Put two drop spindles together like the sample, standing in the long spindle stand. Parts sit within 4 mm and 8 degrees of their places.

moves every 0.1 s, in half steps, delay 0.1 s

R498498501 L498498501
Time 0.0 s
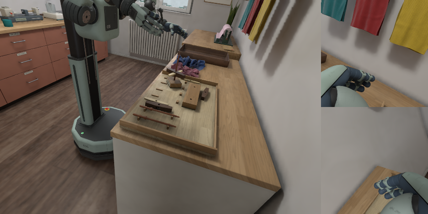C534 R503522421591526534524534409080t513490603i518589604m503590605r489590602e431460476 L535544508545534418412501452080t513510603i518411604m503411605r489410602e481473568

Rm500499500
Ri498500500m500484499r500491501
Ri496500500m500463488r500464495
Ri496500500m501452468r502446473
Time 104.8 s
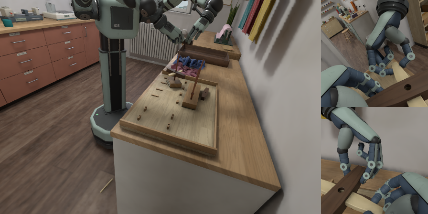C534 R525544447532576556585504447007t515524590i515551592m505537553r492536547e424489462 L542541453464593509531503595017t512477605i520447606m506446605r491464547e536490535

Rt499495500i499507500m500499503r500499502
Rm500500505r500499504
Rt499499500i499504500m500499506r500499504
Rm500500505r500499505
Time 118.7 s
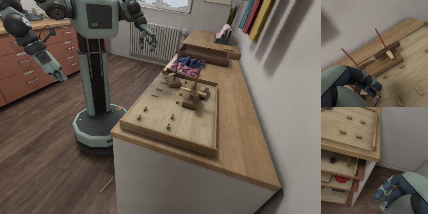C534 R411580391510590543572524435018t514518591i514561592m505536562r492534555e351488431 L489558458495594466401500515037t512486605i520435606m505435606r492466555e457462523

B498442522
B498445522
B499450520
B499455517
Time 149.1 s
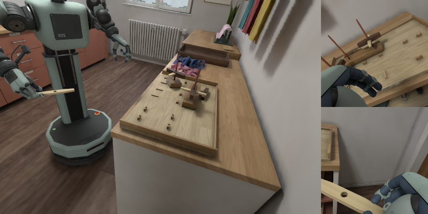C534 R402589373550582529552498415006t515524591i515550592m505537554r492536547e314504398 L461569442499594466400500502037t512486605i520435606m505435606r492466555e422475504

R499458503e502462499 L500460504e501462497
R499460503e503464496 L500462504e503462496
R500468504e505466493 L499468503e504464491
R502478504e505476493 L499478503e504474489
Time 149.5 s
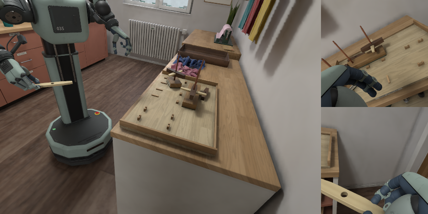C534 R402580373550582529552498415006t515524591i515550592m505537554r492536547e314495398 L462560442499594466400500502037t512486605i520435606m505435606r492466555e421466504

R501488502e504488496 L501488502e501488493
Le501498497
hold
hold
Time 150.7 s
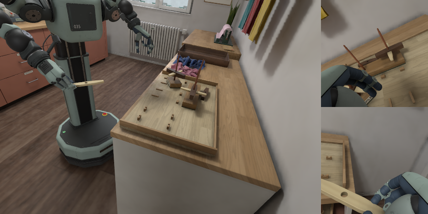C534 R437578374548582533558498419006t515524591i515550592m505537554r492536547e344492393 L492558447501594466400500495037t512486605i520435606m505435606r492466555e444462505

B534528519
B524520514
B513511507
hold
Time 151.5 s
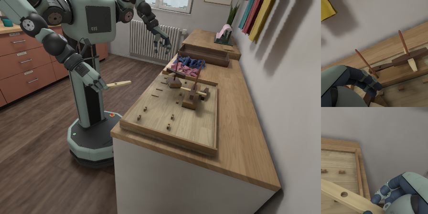C534 R460577376546581535562498422006t515524591i515550592m505537554r492536547e371492390 L510557452504594466401500490037t512486605i520435606m505435606r492466555e464462508

hold
hold
hold
hold
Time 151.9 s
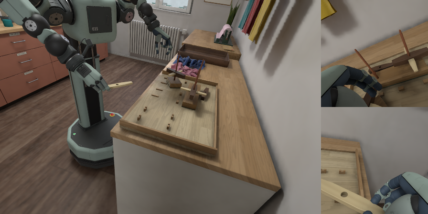C534 R461578376546582535562498422006t515524591i515550592m505537554r492536547e371492390 L511558452503594466401500490037t512486605i520435606m505435606r492466555e464462508

L504500504t500499500i500501500m500501500
L524502513498504501500
L549504523494508501500t500497500i500503500m500503500
L574504532492512502500t501496499m500502499
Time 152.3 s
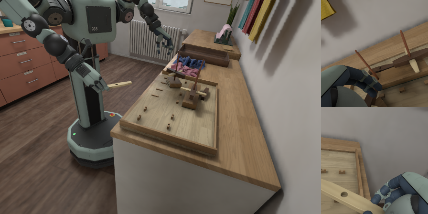C534 R460578376546581535562498422006t515524591i515550592m505537554r492536547e371492390 L514558453502594465400500492036t512485605i520436606m505436606r492466555e466462509

L592506541492514502500t501494499i499504499m500503499r500500498
L598508545491514500500t500499500i500501500r500500501
L600506544489514501500m500501500r500500501
L597508543489516501500r500500501
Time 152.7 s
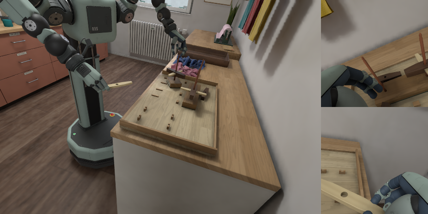C534 R461577376546582535562498422006t515524591i515550592m505537554r492536547e371492390 L534560461497591459400498502029t513481604i520439605m505439605r492466555e482465521

L598512541491516500500
L599522533489516501500
L594536523489518501500
L588554510488520499500
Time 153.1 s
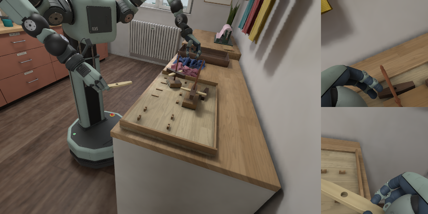C534 R460577376546582535562498422006t515524591i515550592m505537554r492536547e371492390 L555564468491588453401497514030t513482605i520439606m505439605r492466555e497474534

L578564495487520500500
L570574483487520502500
L561580474487518502500
L555582471487518502500
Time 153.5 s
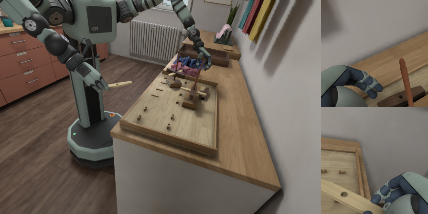C534 R461577376546582535562498422006t515524591i515550592m505537554r492536547e371492390 L572579466482583448404498529030t512482605i520439606m505439605r492466555e512493535

L552580470487518502500
L543568474489516501500
L529550481491510500500
L513524489494504501500
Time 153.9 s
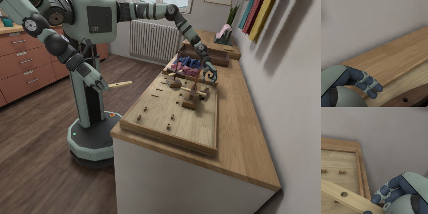C534 R461577376546582535562498422006t515524591i515550592m505537554r492536547e371492390 L584596460475579444409500541030t512482605i520439606m505439605r492466555e520524528

hold
hold
hold
hold
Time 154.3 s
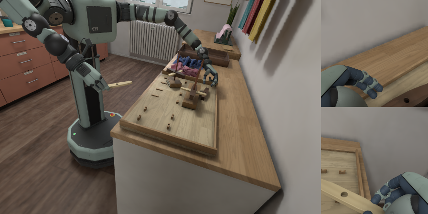C534 R460577377546582535562498422006t515524591i515550592m505537554r492536547e370492390 L585597460474578443409500541030t512482605i520439606m505439605r492466555e520526527

hold
L497498499
hold
hold
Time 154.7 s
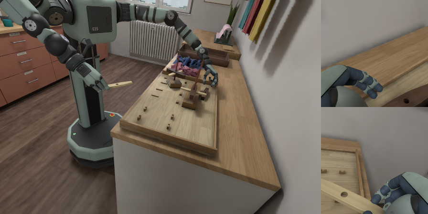C534 R461577376546582535562498422006t515524591i515550592m505537554r492536547e371492390 L585597459474578443409500541030t512482605i520439606m505439605r492466555e520526527

hold
L497510499
L499522498
L497530499
L498530501
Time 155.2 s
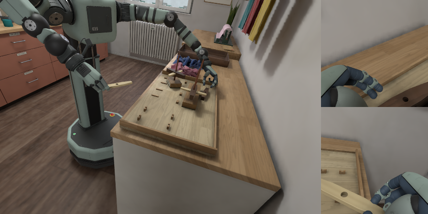C534 R461577376546582535562498422006t515524591i515550592m505537554r492536547e371492390 L585600459474578443409500541030t512482605i520439606m505439605r492466555e520530526

L498528501
L498524501
L496514502
L496506502
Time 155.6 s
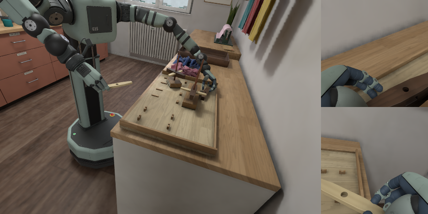C534 R461577376546582535562498422006t515524591i515550592m505537554r492536547e371492390 L585606459474578443409500541030t512482605i520439606m505439605r492466555e519536525

hold
hold
hold
Lt500496500i500505500m500503501
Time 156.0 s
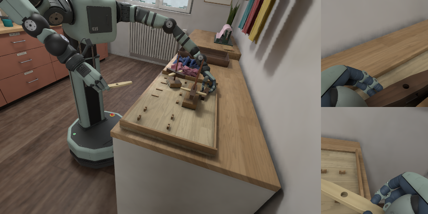C534 R461577376546582535562498422006t515524591i515550592m505537554r492536547e371492390 L585607459474578443409500541030t512482605i520439606m505439605r492466555e519537525

Lt500494500i500507500m500504501
Li500507500m500505500
Lt500495500i500507500m500506500
L496500502t500500499i499502499m500506499
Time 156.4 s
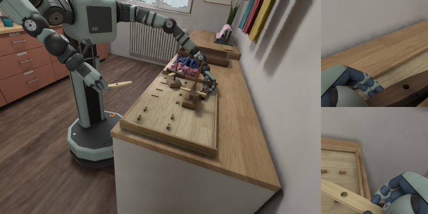C534 R461577376546582535562498422006t515524591i515550592m505537554r492536547e371492390 L585607459474578443409500541022t513478605i521444606m505443606r492466555e519537525

Lm500506500
Lt500493499i499506499m500503499
Lt502481495i499511497m499506497r500500498
Lt503470489i498516495m499510494
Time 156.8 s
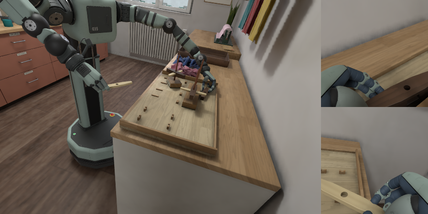C534 R461577376546582535562498422006t515524591i515550592m505537554r492536547e371492390 L585607459474578443409500541020t512479604i520445605m506447606r492466555e519537525

Lt503468487i497517494m499513494r500500497
hold
Lr500500498
Lt504470487r500500498
Lr500500498
hold
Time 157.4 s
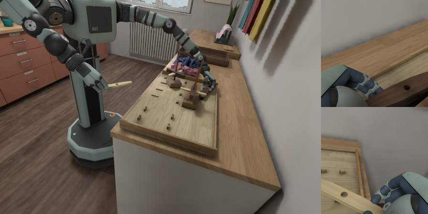C534 R461577376546582535562498422006t515524591i515550592m505537554r492536547e371492390 L585607459474578443409500541017t512476604i519446606m505447605r492466551e519537525

L498496501r500500498
L498490501
L498472501
L498448501t503471488r500499498
R504494507500496500500 L499428494500506500500
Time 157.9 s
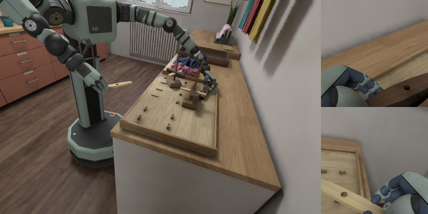C534 R461577376546582535562498422006t515524591i515550592m505537554r492536547e371492390 L585605459474578443409500541017t512476604i519446606m505447605r492466549e520534525

R517488516500492500500 L500416482500514500500
R536480527500484500500 L500410469500522500500
R550474538500478500500 L499408458500530500500r500499499
R556470541500476500500 L490410462500534500500e490542458
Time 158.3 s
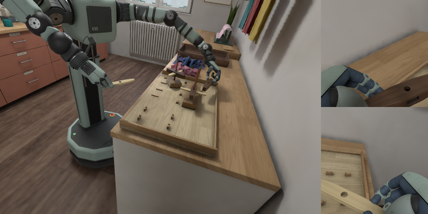C534 R465575379544582538567498426006t515524591i515550592m505537554r492536547e374490391 L585588455469578446413500550017t512476604i519446606m505447605r492465547e520526524

R557468543500474500500 L479414475500534500500e489534454
R556466546500474500500 L462418486499534503500e491500469
R556466546500474500500 L445424494499536503500e499464494
R556468546503474501500 L439426499498538501500
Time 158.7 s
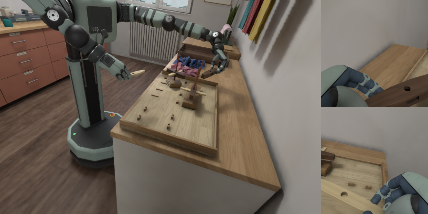C534 R478569388536582545580498440006t515524591i515550592m505537554r492536547e384487393 L582570448456578456428499570017t512476604i519446606m505447605r492464547e518531516

R556468546503474501500 L436430502498536501500
R557468543500474500500 L431434505500536500500
R557468543500474500500 L426436508500536500500
R558468545500474500500 L419442513501534502500
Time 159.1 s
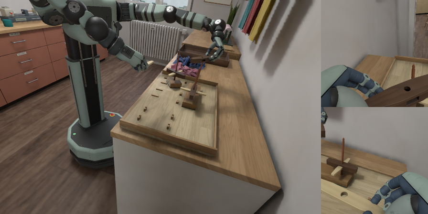C534 R490562398525581552590500457006t515524591i515550592m505537554r492536547e396485396 L569554448445577469451500587017t512476604i519446606m505447605r492464547e518519520

R558468545500474500500 L412448521499534503500
R555468544502474499500 L406458531498532501500
R555468544502476499500 L404468536500528500500
R558468545500476500500 L412474535501524502500
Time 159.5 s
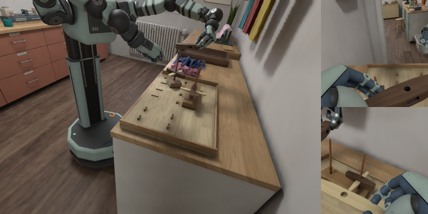C534 R503555407514581557597500476006t515524591i515550592m505537554r492536547e408487399 L550544453438577483474500597017t511476604i519446606m505447605r492464547e516504529

R557468543500474500500 L431482528501520502500
R558470545502474499500 L454490516500514500500
R557470543502476499500 L480496505
R551472540502478499500 L494498501
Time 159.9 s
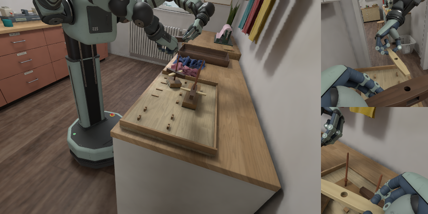C534 R516548416503581559600500495006t515524591i515550592m505537554r492536547e421492404 L536540459436577492488500599017t511476604i519446606m505447605r492464547e513494536

R540476531500482500500
R523484520500488500500
R507490510
hold
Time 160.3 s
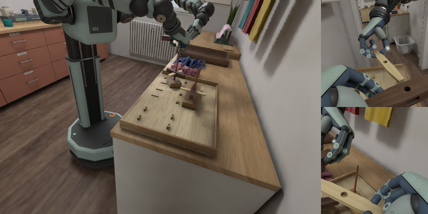C534 R526544423494581558600501509006t515524591i515550592m505537554r492536547e432499410 L536540459436577493489500599017t511476604i519446606m505447605r492464547e512494536

hold
L496498500
R496500500
R496500502
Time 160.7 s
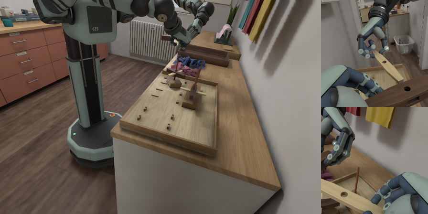C534 R526543423494581559600500509006t515524591i515550592m505537554r492536547e433500410 L535539459436577493489500599017t511476604i519446606m505447605r492464547e512494536

R495500507502506495500
R494500514504510489500
R494498510504508491500
hold
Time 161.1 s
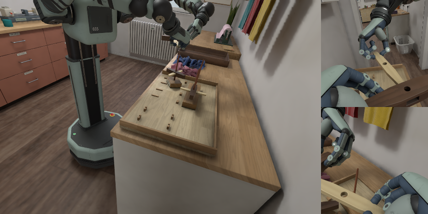C534 R526544425499580560600497506006t515524591i515550592m505537554r492536547e430497409 L535540459436577493489500599017t511476604i519446606m505447605r492464547e512494536

hold
hold
hold
R494498501
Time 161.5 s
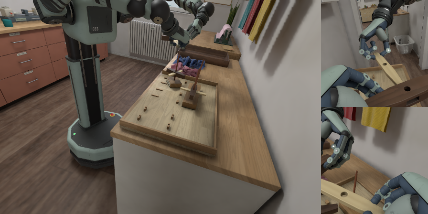C534 R526543425501579561600495504006t515524591i515550592m505537554r492536547e430497408 L535540459436577493489500599017t511476604i519446606m505447605r492464547e512494536

R491498500
hold
hold
hold
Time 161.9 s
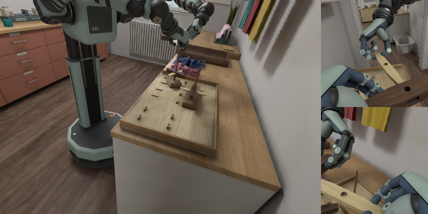C534 R525543425501580561600495504006t515524591i515550592m505537554r492536547e429497408 L535539459436577493489500599017t511476604i519446606m505447605r492464547e512494536

R498498505
R500498509
R498498510
R496498509
R496498506
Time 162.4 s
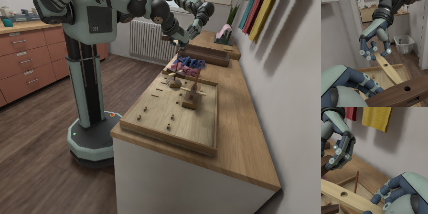C534 R526543426501579561600495504006t515524591i515550592m505537554r492536547e429496409 L535540459436577493489500599017t511476604i519446606m505447605r492464547e512494536

hold
hold
R494498510
R494498519
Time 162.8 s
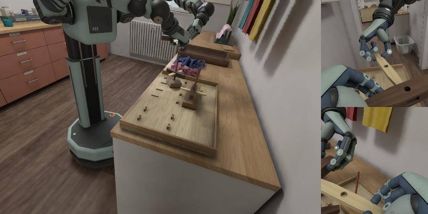C534 R526543427501579561600495504006t515524591i515550592m505537554r492536547e430496409 L535539459436577493489500599017t511476604i519446606m505447605r492464547e512494536

R494498528498500501500
R494500537
R493498539
R492498538
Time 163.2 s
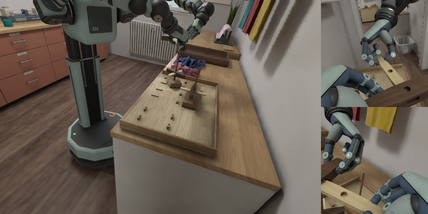C534 R526543433501580560600496504006t515524591i515550592m505537554r492536547e429493411 L535539459436577493489500599017t511476604i519446606m505447605r492464547e512494536

R492498538
R492498538
R495500534
R495500527
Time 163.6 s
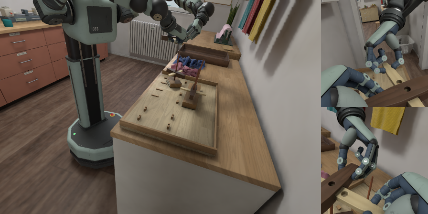C534 R525543442501580560600496504006t515524591i515550592m505537554r492536547e429490414 L535540459436577493489500599017t511476604i519446606m505447605r492464547e512494536

R495498516
R494498510
hold
Li499517494m499514493
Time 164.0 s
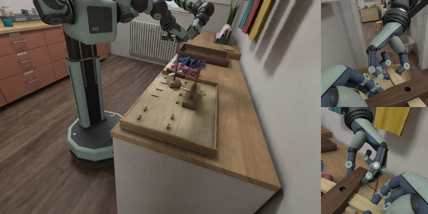C534 R525543445501580560600495504006t515524591i515550592m505537554r492536547e429489415 L535540459436577493489500599017t511476604i519446606m505447605r492464547e512494536

hold
hold
R496498502
Lt505471488i497515495
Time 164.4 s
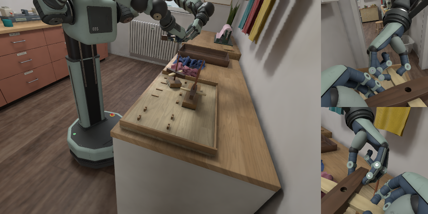C534 R525543446501580560600496504006t515524591i515550592m505537554r492536547e429489415 L535540459436577493489500599017t511476604i521446606m504447605r492464547e512494536

R496498502
hold
hold
hold
Rt500502499i501497499 Li497516494
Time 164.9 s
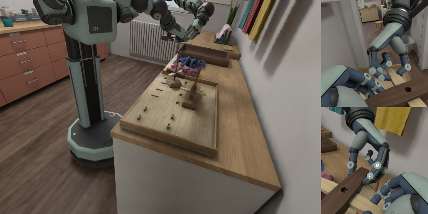C534 R525543446501580560600496504006t515524591i515550592m505537554r492536547e429489415 L535539459436577493489500599017t511476604i521446606m504447605r492464547e512494536

Rt501500500i500499500
Rt500499500i500501500
hold
Rt500499500i500501500
Rt500498500i500501500
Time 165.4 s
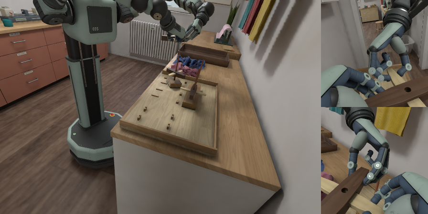C534 R525543446501580560600496504008t515523591i515551593m505537554r492536547e429489415 L535540459436577493489500599017t511476604i520446606m504447605r492464547e512494536

Rt499494500i499505499
Ri499508499m500499504r500499504
Rt499498499i499506499m500499506r500498505
Rt500502499i500502499m500499506r500498506
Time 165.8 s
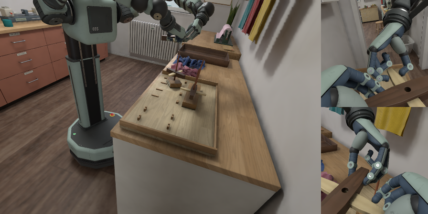C534 R525543446501580560600496504015t515519591i514555592m505537554r492536548e429489415 L535540459436577493489500599017t511476604i520446606m504447605r492464547e512494536

R496496497t499499500i500503500m500500505r500499504
R496494493t499499500r500499503
R498488479
R498480461m500500501
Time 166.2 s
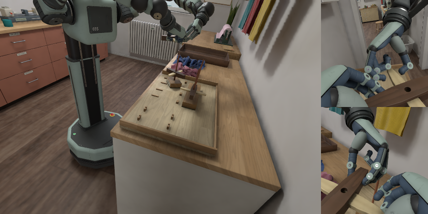C534 R525543445501580560600496504017t514518591i514560592m505536561r492534554e429489415 L535540459436577493489500599017t511476604i520446606m504447605r492464547e512494536

R499478445r500500501
R499478436
R499480440 L506502504500490500500
R501484453 L521508510501474502500
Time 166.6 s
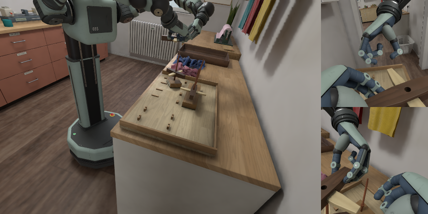C534 R525539434501580560600496504018t514518591i514561592m505536562r492534555e428491412 L535539459436577493489500599017t511476604i520446606m504447605r492464547e512494536

R499490471 L529512514501464502500
L533512517500462500500
L535512516500462500500
L534514514500462500500
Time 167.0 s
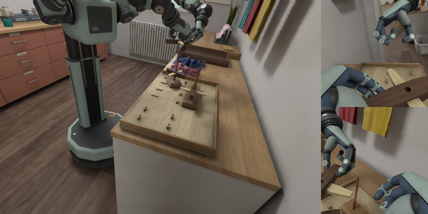C534 R526537427501580560600496504018t514518591i514561592m505536562r492534555e429493410 L542542461439576479466500594017t511476604i520446606m504447605r492464547e510490540

L533514513500460500500
L532512511500460500500
L532512511500462500500
R496498500 L531512514500462500500t505471488i497517493m500513494
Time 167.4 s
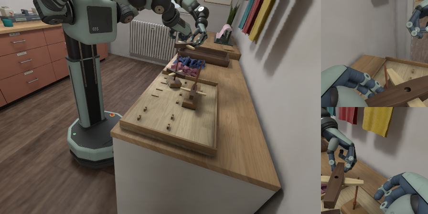C534 R526537427501580560600496504018t514518591i514561592m505536562r492534555e429493410 L550546463447576462440499580017t511476604i520446606m504447605r492464547e508487544

L531514514500462500500
L533512513500462500500
L533514513500462500500
L530512512500462500500
